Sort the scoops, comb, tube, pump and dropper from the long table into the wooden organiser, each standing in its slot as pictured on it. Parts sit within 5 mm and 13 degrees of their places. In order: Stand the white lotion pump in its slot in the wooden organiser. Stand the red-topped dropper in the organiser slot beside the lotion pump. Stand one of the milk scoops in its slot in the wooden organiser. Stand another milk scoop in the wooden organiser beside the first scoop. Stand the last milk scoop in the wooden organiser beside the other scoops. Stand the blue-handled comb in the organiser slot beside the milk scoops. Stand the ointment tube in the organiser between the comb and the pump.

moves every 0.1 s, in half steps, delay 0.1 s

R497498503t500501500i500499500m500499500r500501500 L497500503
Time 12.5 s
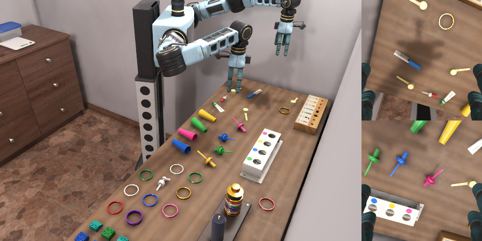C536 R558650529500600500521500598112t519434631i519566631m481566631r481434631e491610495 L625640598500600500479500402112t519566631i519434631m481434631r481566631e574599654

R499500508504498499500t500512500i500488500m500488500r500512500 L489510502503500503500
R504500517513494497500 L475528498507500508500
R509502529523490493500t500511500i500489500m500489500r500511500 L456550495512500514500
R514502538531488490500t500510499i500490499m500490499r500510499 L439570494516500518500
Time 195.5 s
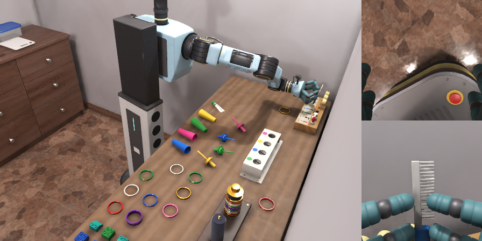C536 R672683559584495446449525418011t519486607i519512607m481515608r481485608e592638539 L448806649478597510595519524112t519566631i519434631m481434631r481566631e438684668

R504502489467504507500
R502510493478504505500
R500510497
R499506498
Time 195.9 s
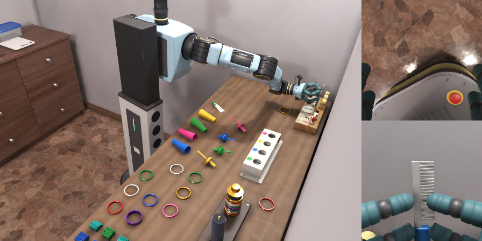C536 R673683557583488446447505416011t519486607i519512607m481515608r481485608e592640541 L448806649478597510595519524112t519566631i519434631m481434631r481566631e438684668

hold
hold
hold
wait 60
R497484500
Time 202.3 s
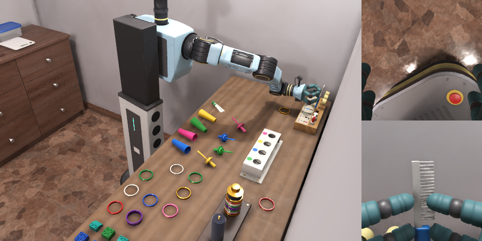C536 R673684557583487446446503416011t519486607i519512607m481515608r481485608e592640542 L448806649478597510595519524112t519566631i519434631m481434631r481566631e438684668

R497476500499498498500
R497486500
R497504500
R497510500
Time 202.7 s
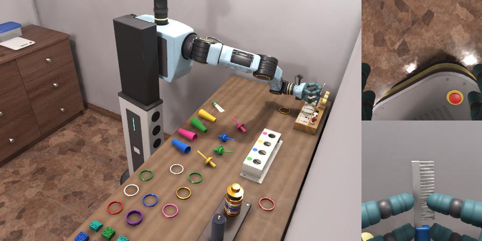C536 R673682557584487447447503415011t519486607i519512607m481515608r481485608e592639541 L448806649478597510595519524112t519566631i519434631m481434631r481566631e438684668

R497508500
hold
hold
hold
hold
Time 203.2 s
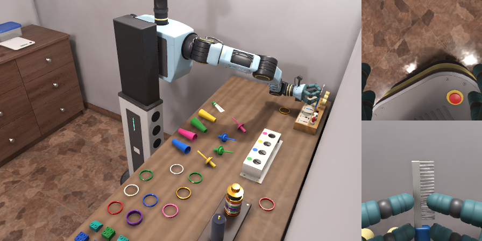C536 R673684557584487447447503415011t519486607i519512607m481515608r481485608e592640541 L448806649478597510595519524112t519566631i519434631m481434631r481566631e438684668

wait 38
R497484503
R497476503498498501500
R497486503
R496502501
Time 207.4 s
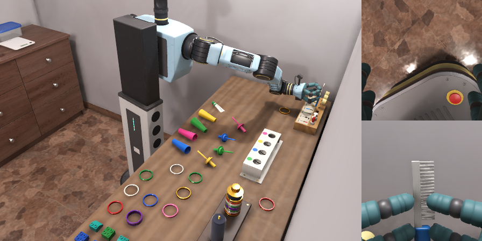C536 R673682558584487447447502415011t519486607i519512607m481515608r481485608e592639541 L448806649478597510595519524112t519566631i519434631m481434631r481566631e438684668

R496510501
hold
R497502500
hold
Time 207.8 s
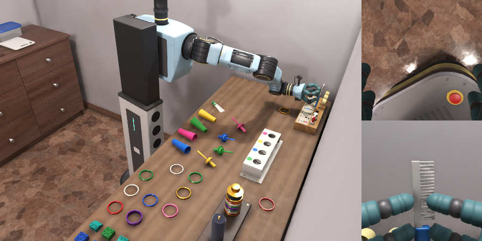C536 R673683558584487448448502415011t519486607i519512607m481515608r481485608e592640541 L448806649478597510595519524112t519566631i519434631m481434631r481566631e438684668

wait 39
R497488500502500499500
R497480500
R499488498
R497504500
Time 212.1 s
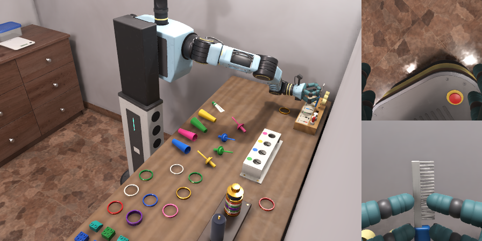C536 R673682558584487448447503415011t519486607i519512607m481515608r481485608e592639540 L448806649478597510595519524112t519566631i519434631m481434631r481566631e438684668

R497510500
R498508501
hold
R497500500
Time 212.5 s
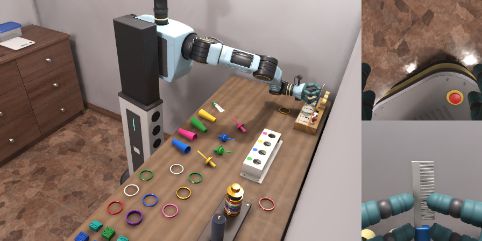C536 R673683558584487448448503415011t519486607i519512607m481515608r481485608e592640541 L448806649478597510595519524112t519566631i519434631m481434631r481566631e438684668

hold
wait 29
R499498498
R506506492
R515516487
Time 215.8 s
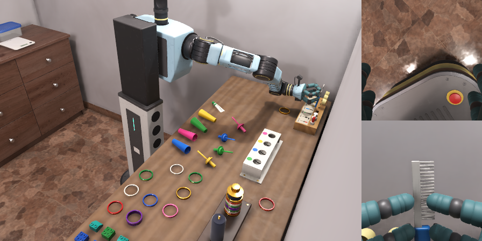C536 R673683558584487448448503415011t519486607i519512607m481515608r481485608e592640541 L448806649478597510595519524112t519566631i519434631m481434631r481566631e438684668

R517522486
R514520488
R508518493
R502514496
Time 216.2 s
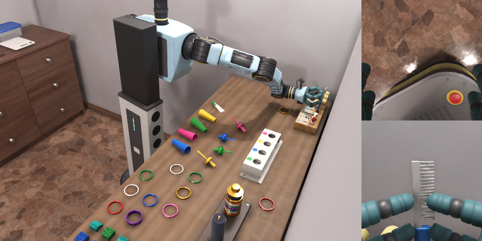C536 R676687556584487448447503415011t519486607i519512607m481515608r481485608e591642543 L448806649478597510595519524112t519566631i519434631m481434631r481566631e438684668

R499514498
R496514501
R496510501
R497504500
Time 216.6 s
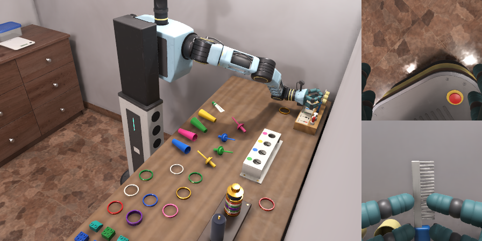C536 R676690555584487448448503415011t519486607i519512607m481515608r481485608e591644544 L448806649478597510595519524112t519566631i519434631m481434631r481566631e438684668

hold
hold
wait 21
R498506501
R497514503
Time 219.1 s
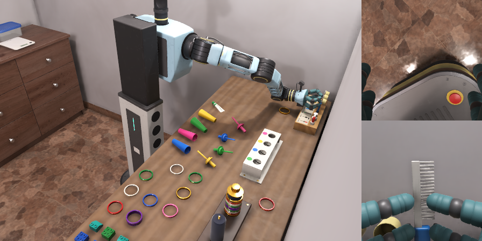C536 R676690555584487448448503415011t519486607i519512607m481515608r481485608e591644545 L448806649478597510595519524112t519566631i519434631m481434631r481566631e438684668

R497522503
R497526503
R497524503
R497520503r500502499
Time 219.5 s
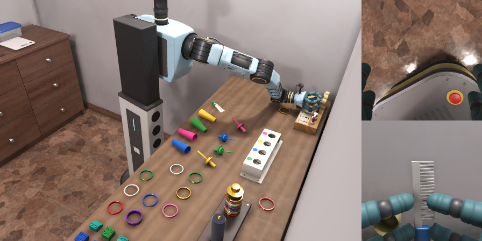C536 R676693556584487448448503415011t519486607i519512607m481515608r481485608e590647547 L448806649478597510595519524112t519566631i519434631m481434631r481566631e438684668

R497512500t500498501i500502501m500500499r500500499
Rt500494501i500507501m500504500r500495500
Rt500492502i500510502m500507501r500492501
Rt500493501i500509501m500507501
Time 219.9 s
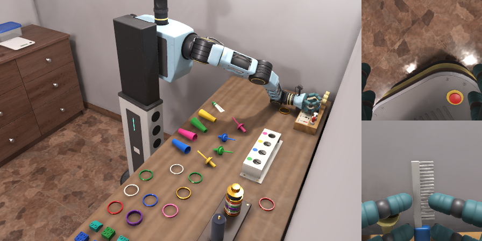C536 R676696556584487448448503415017t519482608i519515608m481517608r481483608e590649549 L448806649478597510595519524112t519566631i519434631m481434631r481566631e438684668

Ri500506501m500505501
hold
hold
hold
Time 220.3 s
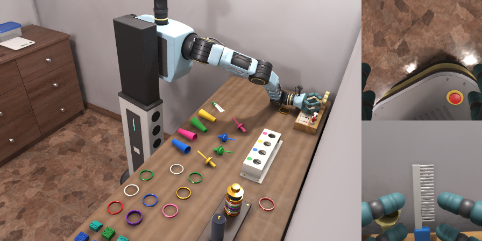C536 R676696556584487448448503415030t519477609i519523609m481523609r481477609e590649549 L448806649478597510595519524112t519566631i519434631m481434631r481566631e438684668

hold
hold
hold
R496496501
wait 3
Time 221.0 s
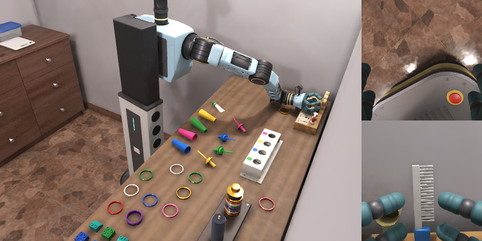C536 R676696556584487448448503415030t519477609i519523609m481523609r481477609e590649549 L448806649478597510595519524112t519566631i519434631m481434631r481566631e438684668

R491496502e504492505
R484496509
R472494516
R464492520
R466476519506498500500
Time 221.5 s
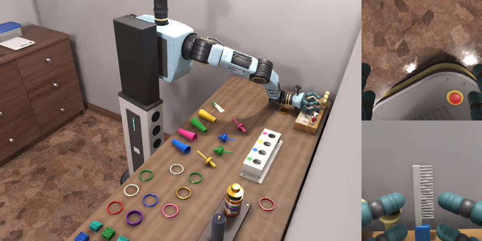C536 R675696557584487448448503415030t519477609i519523609m481523609r481477609e590647549 L448806649478597510595519524112t519566631i519434631m481434631r481566631e438684668

R473458515513496500500
R485452510521492497500
R494454505531486497500
R497460503537484497500
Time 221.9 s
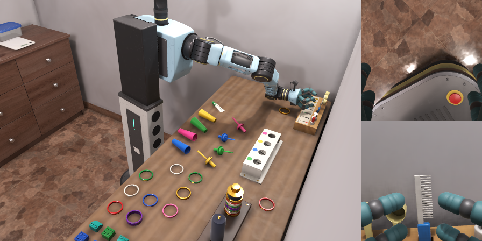C536 R670691560585490449449508414030t519477609i519523609m481523609r481477609e591643544 L448806649478597510595519524112t519566631i519434631m481434631r481566631e438684668

R498466501540484497500
R500472503541484496500
R501476502543486498500
R498480501541488499500
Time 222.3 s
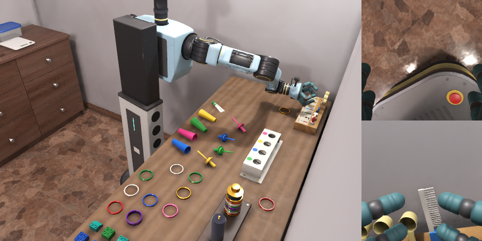C536 R670686561590500456457527414030t519477609i519523609m481523609r481477609e591637534 L448806649478597510595519524112t519566631i519434631m481434631r481566631e438684668

R497482503537490500500
R496488501531492500500
R496490501524492500500
R497494500516496500500
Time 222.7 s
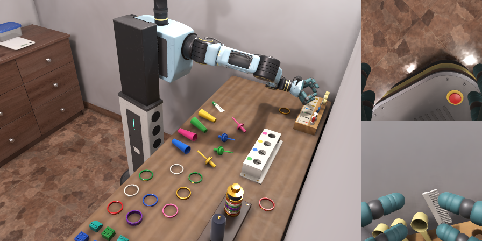C536 R670684561592509462463546419030t519477609i519523609m481523609r481477609e589634528 L448806649478597510595519524112t519566631i519434631m481434631r481566631e438684668

R498496501508498501500
hold
hold
hold
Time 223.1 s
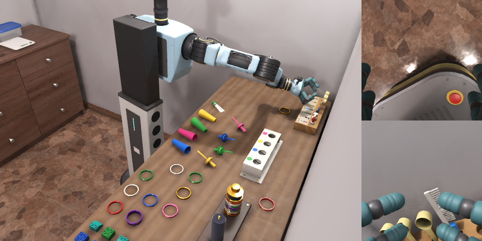C536 R670683561593512465464551422030t519477609i519523609m481523609r481477609e588633526 L448806649478597510595519524112t519566631i519434631m481434631r481566631e438684668

hold
Rt500495507i500505507m500505507r500495507
Rt500483517i500518518m500519518r500482518
Rt500469521i500534521m500534521r500466521
Rt500465515i500534516m500534516r500466516
Rt500476507i500528507m500528507r500472507
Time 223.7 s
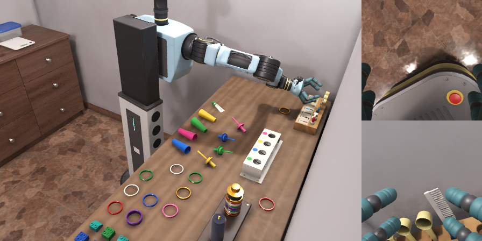C536 R670683561593512464464551422061t519461625i519538624m481538624r481462624e588633526 L448806649478597510595519524112t519566631i519434631m481434631r481566631e438684668

hold
Rt500495500
Rt500497499r500497500
Rt500504499i500494500m500493500r500506500
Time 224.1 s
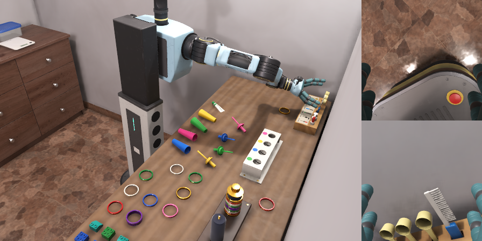C536 R670683561593512465464551422112t519436632i519565631m481566631r481435631e588633526 L448806649478597510595519524112t519566631i519434631m481434631r481566631e438684668

R494496500508498501500t500511500i500489500m500488500r500512500
R493494501518496500500t500512500i500489500m500488500
R491492502530494501500t500511500i500490500m500489500r500511500
R490492506538494501500t500511500i500490500m500489500r500511500
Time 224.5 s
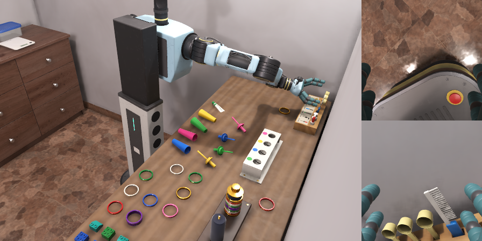C536 R669683562593514466464555425093t519446631i519555632m481555631r481445631e588633525 L448806649478597510595519524112t519566631i519434631m481434631r481566631e438684668

R488492505542494503500t500511500i500490500m500489500r500511500
R487494506546494505500t500511500i500490500m500489500r500511500
R485496507548494506500t500511500i500490500m500489500r500511500
R482496507549496508500t500511500i500490500m500489500r500511500
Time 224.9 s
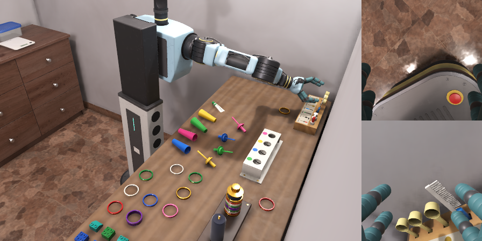C536 R668683563594523474465571439070t519459631i519545632m481543631r481457632e585631519 L448806649478597510595519524112t519566631i519434631m481434631r481566631e438684668

R482496507549498508500t500512500i500490500m500489500r500511500
R481498508550498509500t500512500i500489500m500488500r500511500
R479500510549500511500t500506499i500489499m500489499r500511499
R477500510549500511500t500505499i500489499m500494499r500506499
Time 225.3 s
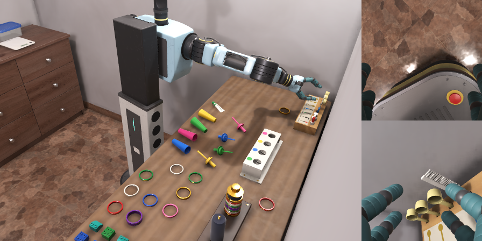C536 R665683564592534484462583460044t519473632i519533632m481530632r481469632e582629514 L448806649478597510595519524112t519566631i519434631m481434631r481566631e438684668

R474500509549502514500t500502500i500494500m500495500r500505500
R472500511549504514500t500501500i500498500m500498500r500502500
R471502512547504515500t500505499i500494499m500493499r500507499
R471502512547506515500t500501500i500498500m500499500r500501500
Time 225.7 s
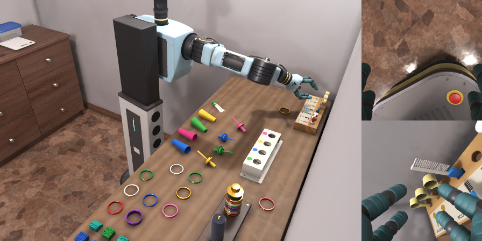C536 R661683566589544493455588485034t519476631i519526631m481525631r481475631e579628509 L448806649478597510595519524112t519566631i519434631m481434631r481566631e438684668

R469504510546506516500t500499500
R468502512547508518500
R467502510545508519500t500499500r500499500
R464502513545510519500
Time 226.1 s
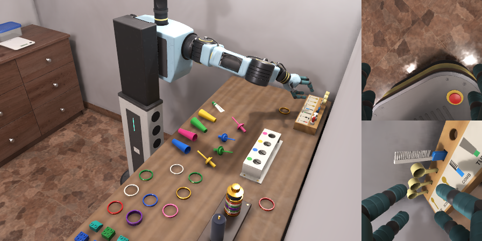C536 R657685568585553502447584509032t519476631i519524631m481523631r481476631e576627505 L448806649478597510595519524112t519566631i519434631m481434631r481566631e438684668

R464504513544510520500e476500481
R462504514544510523500e476502481
R461506513544512523500e476502481
R461504513544512523500e476502481
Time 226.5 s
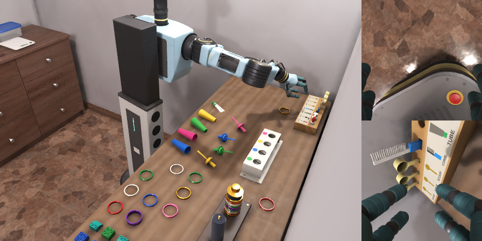C536 R651686570578561512438572532032t519476631i519524631m481524631r481476631e572626502 L448806649478597510595519524112t519566631i519434631m481434631r481566631e438684669

R459504514542514524500
R459504514541514526500
R456504514539514527500
R454504514539514527500
